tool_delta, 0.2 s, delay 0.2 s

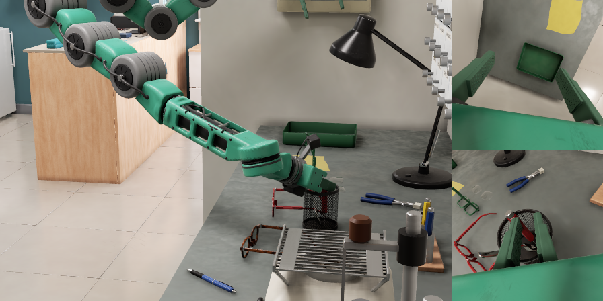R 234 512 1541, 68 45 57, 64 0 -77, 21. L 311 167 2295, 22 92 -31, -96 27 13, 104. Camera 608, 0 27 96, 100 1 0

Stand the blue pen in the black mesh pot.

R509501459498498502500 L500500500
